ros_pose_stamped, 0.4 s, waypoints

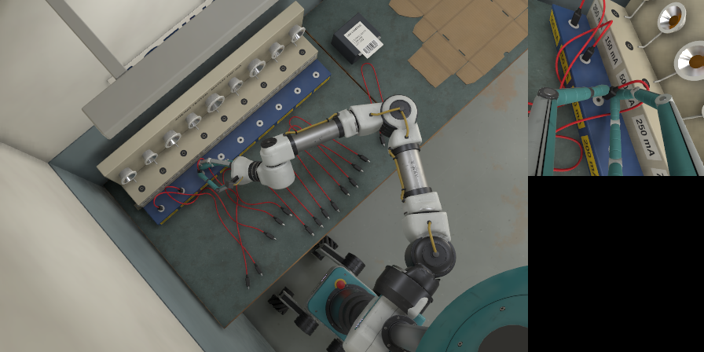R 723 -19 89, 73 43 -53, 60 -77 20, 4, tips 0 -17 197, 1 3 199, -5 1 200. Base. Camera 381 68 1525, 12 -13 -98, -76 -64 0
pose: {position: {x: 0.7226, y: -0.0186, z: 0.0890}, orientation: {x: -0.810, y: -0.329, z: -0.480, w: 0.069}}
gripper: {position: 0.0042}
thumb: {thumb_x: 0.0000, thumb_y: -0.0174, thumb_z: 0.1969}
index: {index_x: 0.0010, index_y: 0.0025, index_z: 0.1987}
middle: {middle_x: -0.0053, middle_y: 0.0013, middle_z: 0.1996}
base: {forward: 0.0000, left: 0.0000, turn_left: 0.000}

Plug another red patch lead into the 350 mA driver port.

pose: {position: {x: 0.7226, y: -0.0186, z: 0.0790}, orientation: {x: -0.808, y: -0.331, z: -0.483, w: 0.064}}
gripper: {position: 0.0515}
thumb: {thumb_x: 0.0000, thumb_y: 0.0110, thumb_z: 0.1857}
index: {index_x: -0.0364, index_y: -0.0215, index_z: 0.1735}
middle: {middle_x: 0.0367, middle_y: -0.0208, middle_z: 0.1725}
base: {forward: 0.0000, left: 0.0005, turn_left: 0.000}
